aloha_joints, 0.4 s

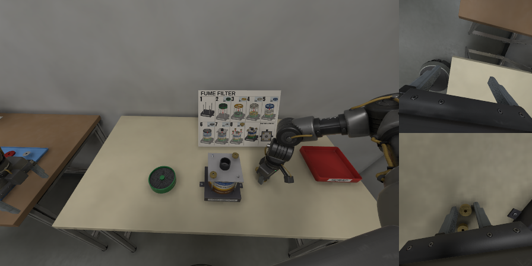R joints 88 54 -123 108 -57 -12 -60, 425 -396 863, 0 0 -100, -35 94 0, 38. L joints 109 57 -123 96 -72 8 21, 501 470 1012, 0 0 -100, 96 -28 0, 110. Torso joints 819. Base. Camera 130 -19 1519, 70 -17 -69, -24 -97 0
[1.900, 0.988, -2.142, 1.672, -1.262, 0.146, 0.368, 1.00, 1.538, 0.951, -2.155, 1.891, -0.989, -0.203, -1.041, 0.35, 0.819, 0.000, 0.000, 0.000]

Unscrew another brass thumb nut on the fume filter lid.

[1.901, 0.990, -2.142, 1.673, -1.262, 0.145, 0.368, 1.00, 1.633, 0.995, -2.110, 1.978, -1.099, -0.154, -0.817, 0.35, 0.819, 0.000, 0.000, 0.000]
